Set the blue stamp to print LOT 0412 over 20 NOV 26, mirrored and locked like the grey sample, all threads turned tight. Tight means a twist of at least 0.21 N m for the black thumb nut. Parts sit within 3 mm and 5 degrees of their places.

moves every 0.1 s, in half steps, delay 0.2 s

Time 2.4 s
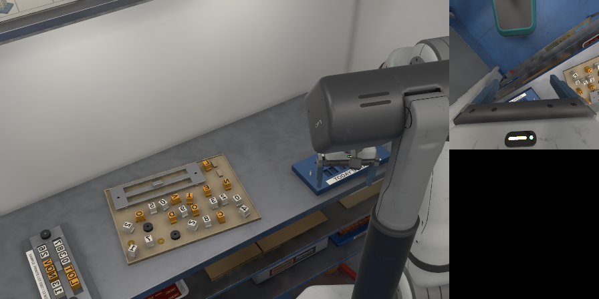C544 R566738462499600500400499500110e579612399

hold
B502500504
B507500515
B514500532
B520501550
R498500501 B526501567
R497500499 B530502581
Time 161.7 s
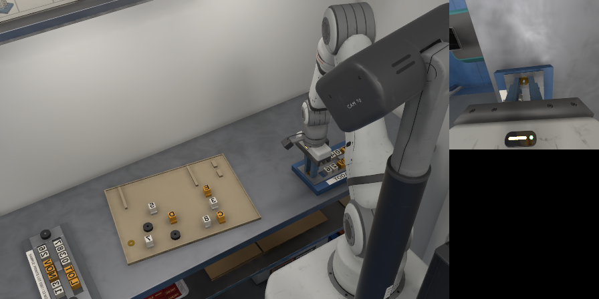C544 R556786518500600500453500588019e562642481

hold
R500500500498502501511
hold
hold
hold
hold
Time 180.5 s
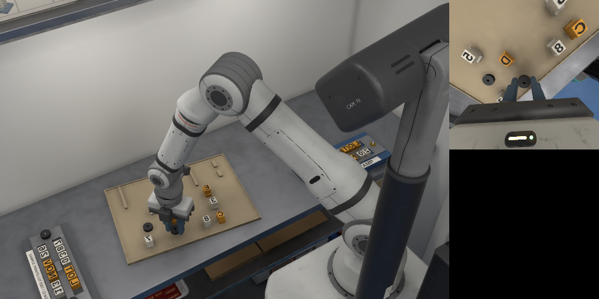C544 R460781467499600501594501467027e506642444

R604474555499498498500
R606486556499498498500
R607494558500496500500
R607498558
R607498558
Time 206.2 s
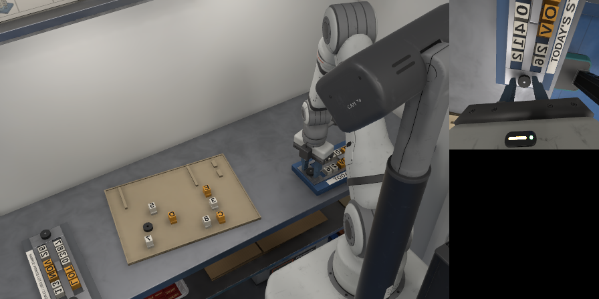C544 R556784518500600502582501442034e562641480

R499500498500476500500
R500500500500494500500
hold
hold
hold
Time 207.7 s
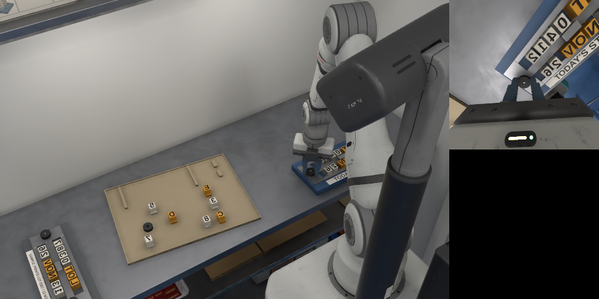C544 R556784518500600502596501473025e562641480

R499500498500542500500
R499500498500570500500
R499500498501594502500
R497500499501606502500
R497500499501610502500
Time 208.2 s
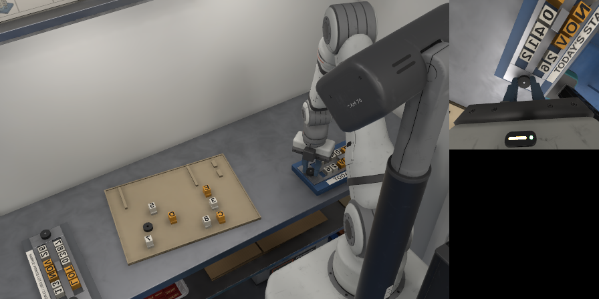C544 R556784518500600502579501439025e562641480

R497500499501612502500
R497500499502612504500
R498500501502612504500
R498500501502612504500
R498500501501612502500
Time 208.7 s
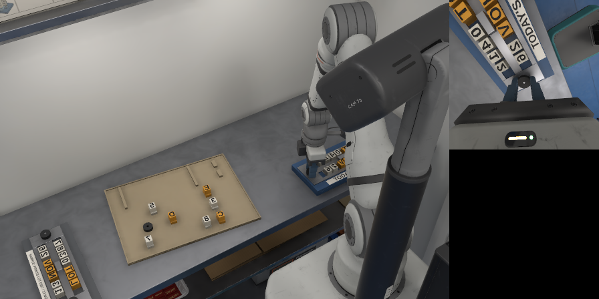C544 R556784518500600501488501401025e562641480

R498500501501612502500
R498500501502610504500
R498500501502610504500
R498500501501612502500
R498500501501612502500
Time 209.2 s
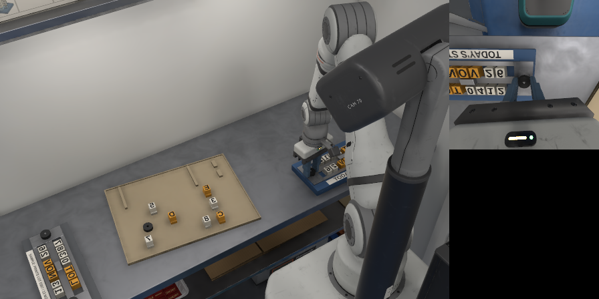C544 R556784518500600501408500460025e562641480

R498500501501610502500
R498498501501610502500
R498498501502610504500
R500498500502610504500
R500498500504612503500
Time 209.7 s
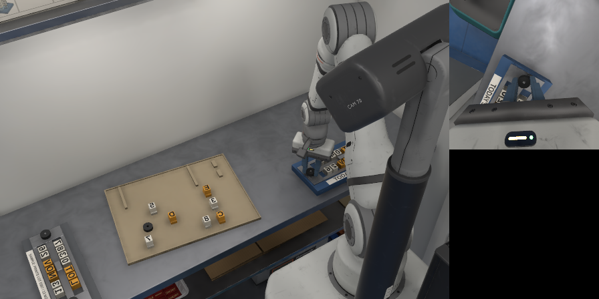C544 R556785518500600501419500559025e561641480

R500498500504612503500
R500498500502610504500
R500498500501610502500
R500498500501610502500
R500498500501610502500
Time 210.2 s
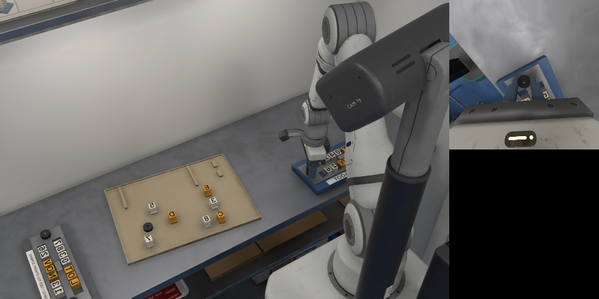C544 R556785518500600501511499599025e562641480

R500498500501602502500
R500498500501584502500
R500498500503556501500
R500498500503524501500
R500498500501506502500
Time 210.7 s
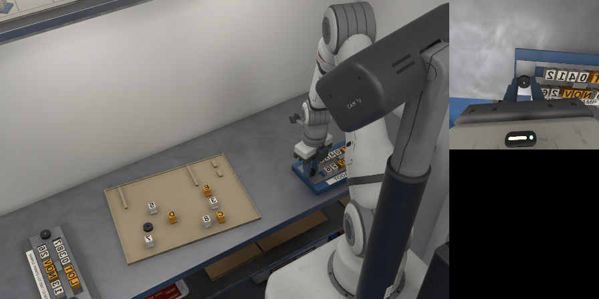C544 R556785518500600501584499554025e562641480

hold
hold
hold
R500498500500500500510
R500498500500500500509
hold
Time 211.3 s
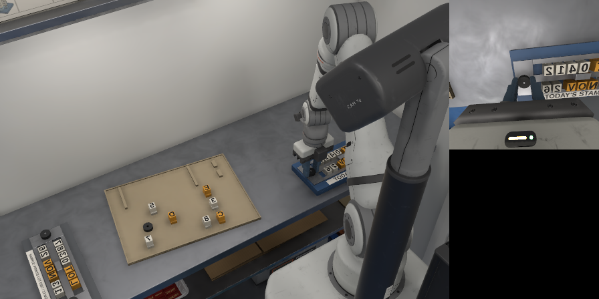C544 R556785518500600501587500549025e562641480

hold
R499500498500486500500
R499500498500462500500
R500500500502436499500
R500500500502414499500
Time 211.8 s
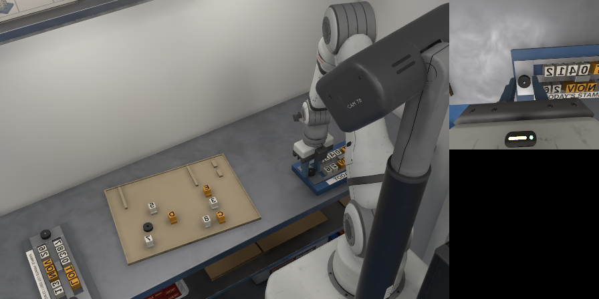C544 R556784518500600501580500560034e562641480

R500500500499402498500
R500500500499398498500
R500500500500396500500
R502498499500398500500
R500498500499398498500
